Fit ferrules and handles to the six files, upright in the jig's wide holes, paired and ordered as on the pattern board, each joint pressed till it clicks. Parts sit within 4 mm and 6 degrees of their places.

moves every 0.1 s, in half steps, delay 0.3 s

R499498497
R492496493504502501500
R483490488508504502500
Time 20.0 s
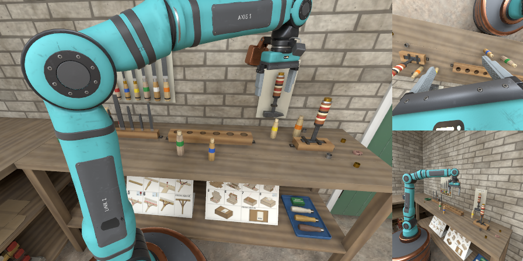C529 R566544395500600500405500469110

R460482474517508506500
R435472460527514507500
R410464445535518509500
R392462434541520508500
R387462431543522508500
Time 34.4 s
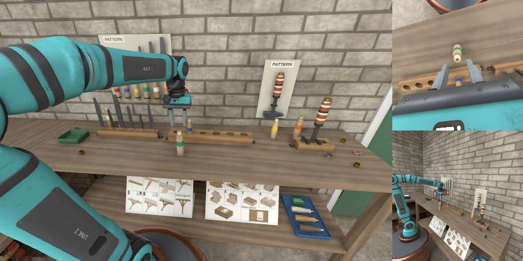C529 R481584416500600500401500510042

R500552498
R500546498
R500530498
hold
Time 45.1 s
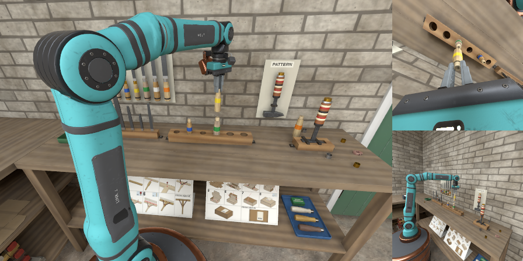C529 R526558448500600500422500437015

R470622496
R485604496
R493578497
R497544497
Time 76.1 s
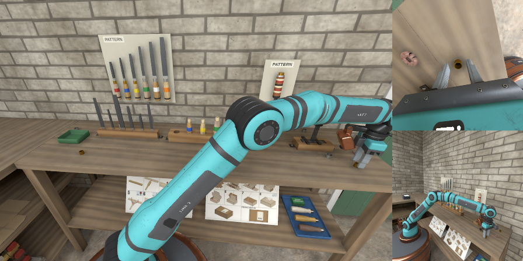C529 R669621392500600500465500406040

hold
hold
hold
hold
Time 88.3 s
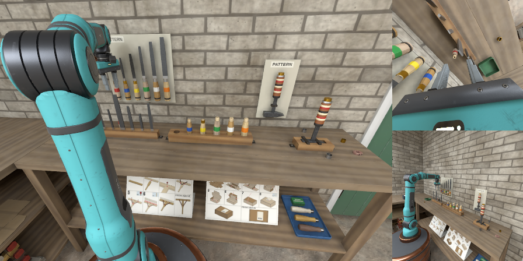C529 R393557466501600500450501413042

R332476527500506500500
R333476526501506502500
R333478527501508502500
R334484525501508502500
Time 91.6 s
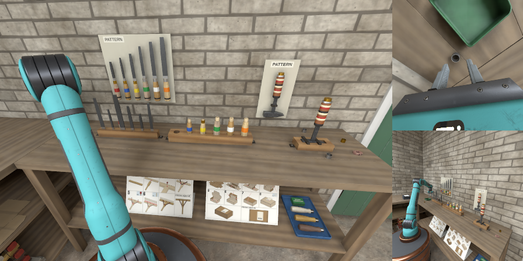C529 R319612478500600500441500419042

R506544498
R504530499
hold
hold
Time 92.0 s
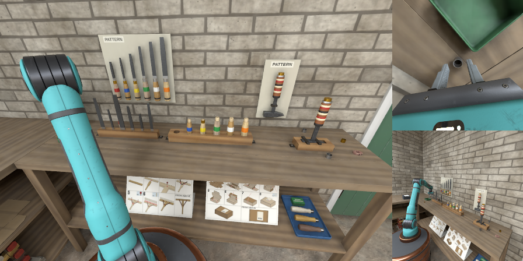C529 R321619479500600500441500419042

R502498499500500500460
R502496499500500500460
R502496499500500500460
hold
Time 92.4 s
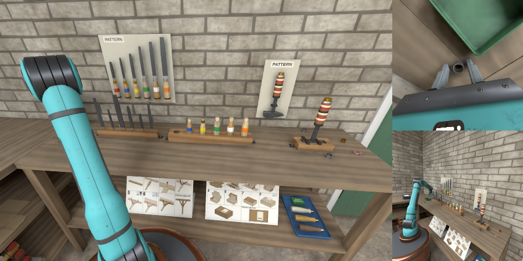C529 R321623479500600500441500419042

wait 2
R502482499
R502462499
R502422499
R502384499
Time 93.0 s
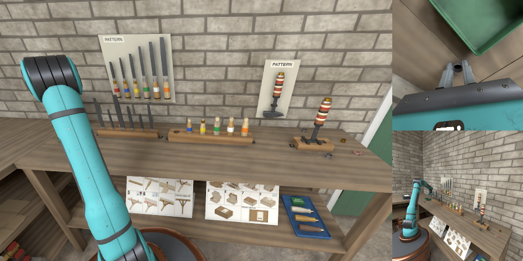C529 R321623479500600500441500419022

R502348499
R502324499
R500310497
R503306498
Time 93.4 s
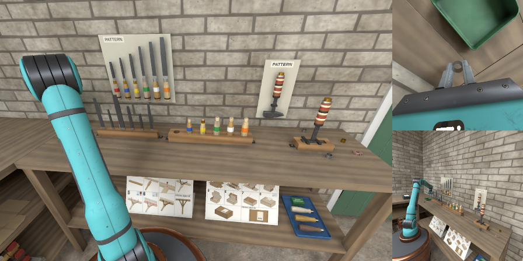C529 R321612479500600500441500419022

R508306497
R516308495
R545318490
R580336484
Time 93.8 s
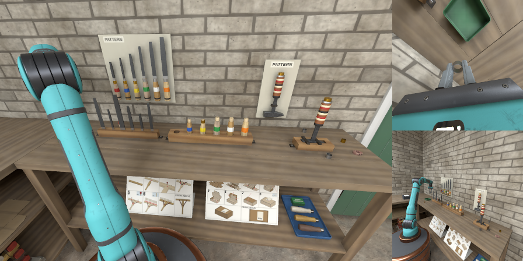C529 R321584479500600500441500419022

R622378478
R656420474
R678466470
R687494468
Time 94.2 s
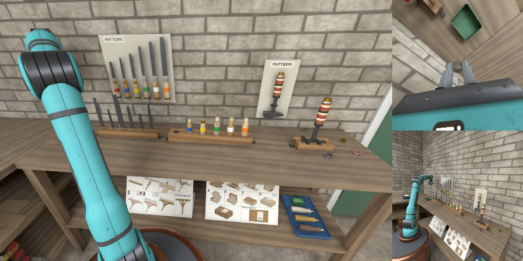C529 R327558477500600500441500419022

R691510468
R691516468
R691518468
R691518468
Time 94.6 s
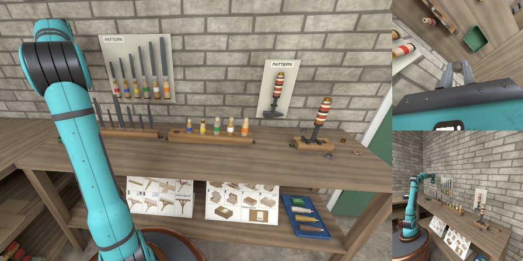C529 R349551474500600500441500419022

R691518468
R691518468
R691518468
R691518468
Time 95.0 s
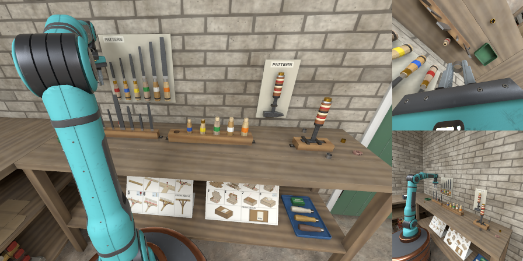C529 R382555469500600500441500419022

R691518468
R691520468
R691520468
R691520468
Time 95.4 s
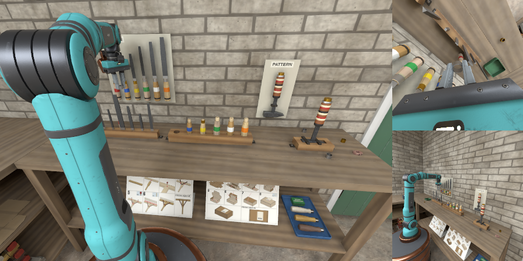C529 R410558464499600500441500419022

R691518468
R691518468
R691518468
R691518468
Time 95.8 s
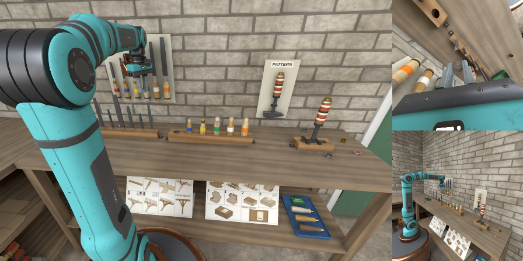C529 R439561459499600500441499419022

R691518468
R691518468
R691518468
R691520468
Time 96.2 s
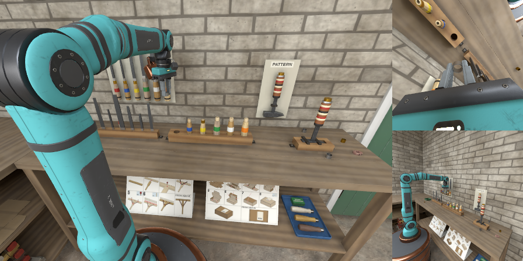C529 R464564455499600500441500419022

R691524468
R687532469
R669550471
R646564476
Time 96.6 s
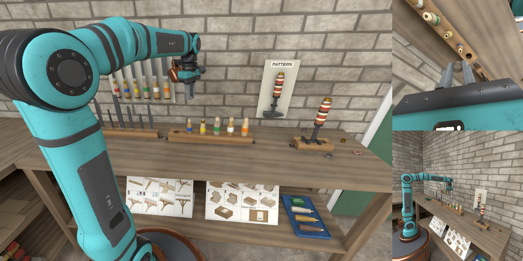C529 R496567450499600500441500419022

R602568483
R560558491
R526540496
hold
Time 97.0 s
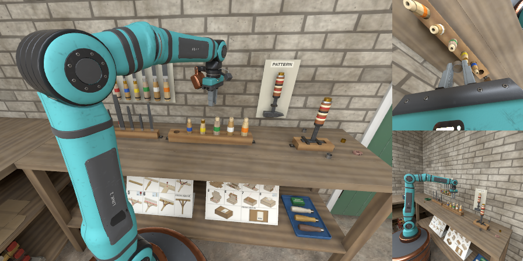C529 R522575446499600500441500419022

R503508498
hold
R500500497
hold
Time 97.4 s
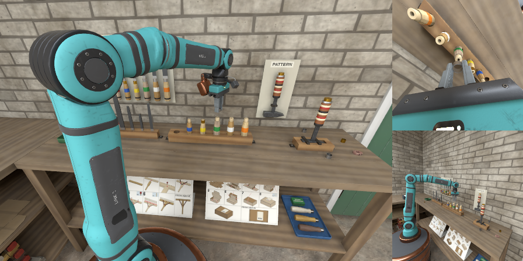C529 R527581445500600500441500419022

hold
hold
hold
hold
hold
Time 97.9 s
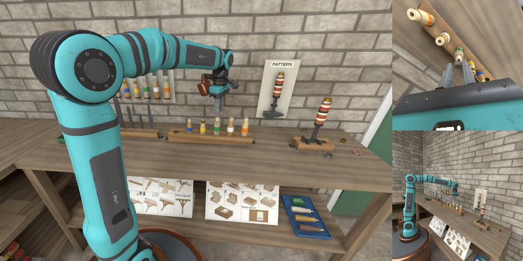C529 R527582445500600500441500419022

R496498498
hold
hold
R498496497
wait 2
R498510497
R495522496
R495530496
R495530496
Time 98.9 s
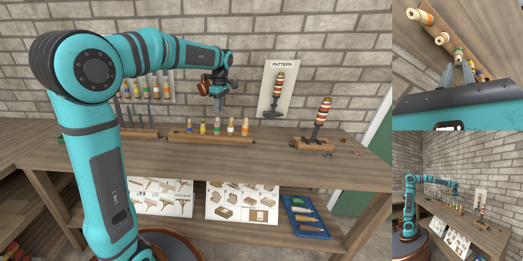C529 R527582445500600500441500419022

R498528497
R498526497
R499522498
R499518498
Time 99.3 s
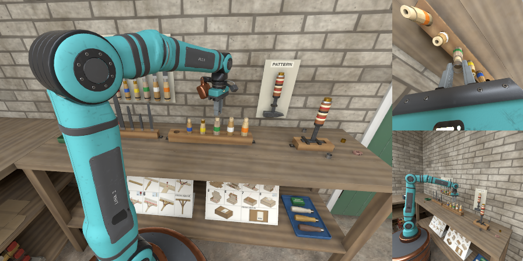C529 R526585445500600500441500419022

hold
hold
hold
hold
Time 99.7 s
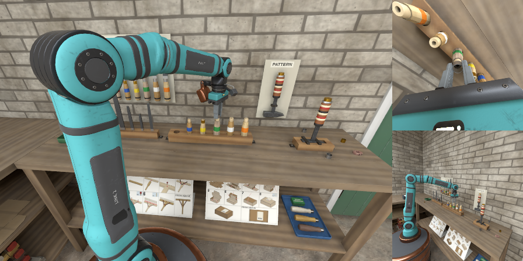C529 R526590445500600500441500419022

R500502497
R500506497
R500510497
R498510497500500500513
hold
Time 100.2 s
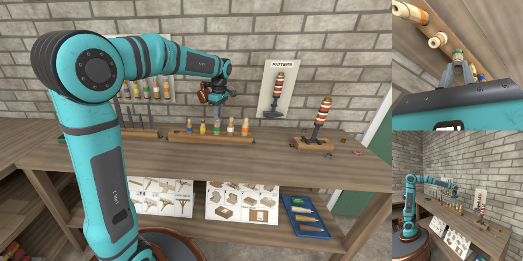C529 R526590445500600500441500419022

hold
hold
R499496498
R499486498
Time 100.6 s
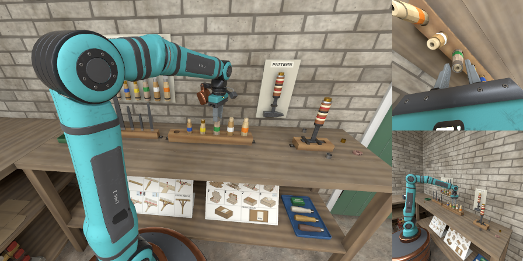C529 R526592445500600500441500419035

R499474498
R499462498
R499460498
R499468498
hold
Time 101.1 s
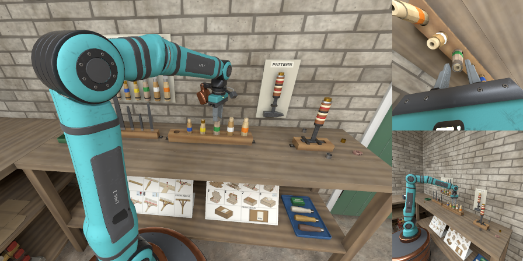C529 R526591445500600500441500419035

hold
R499496498500500500477
hold
hold
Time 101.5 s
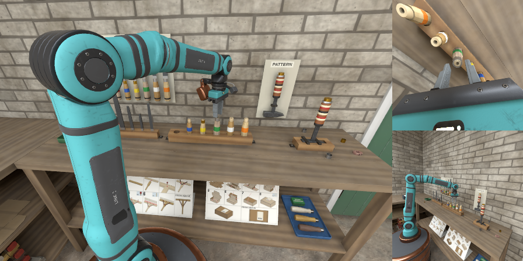C529 R526587445500600500441500419035

hold
R498498497
R498506497
R498518497
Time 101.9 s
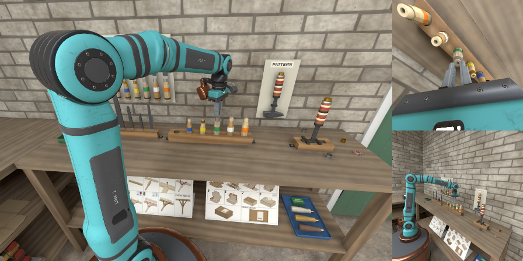C529 R526586445500600500441500419012

R499530498
R499536498
R499538498
R499540498
R499542498
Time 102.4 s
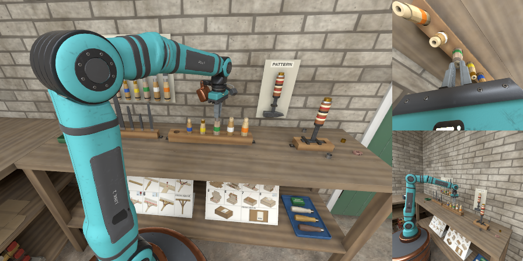C529 R526589445500600500441500419012

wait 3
R499532498
R499520498
R499508498
R499496498
R500482497501500502500
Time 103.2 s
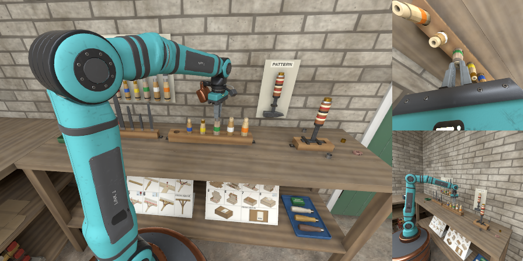C529 R526589445501600500441501419012

R505468494
R533452484505506504500
R564444473507512507500
R601454466510518510500
